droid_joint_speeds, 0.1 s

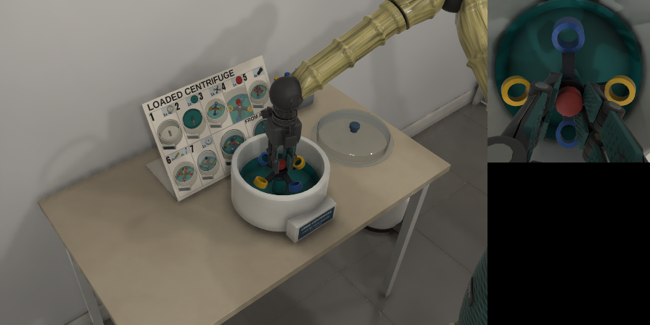R joints 143 44 29 112 118 63 96, 683 -315 147, 1 -1 -100, -82 -57 0, 28. Torso joints 507. Base. Camera 508 734 1146, 19 -70 -69, -96 -27 1

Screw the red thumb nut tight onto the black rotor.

[0.02, -0.01, -0.03, 0.04, -0.05, -0.06, 0.13, 1.00, 0.001, 0.000, 0.000, 0.00]
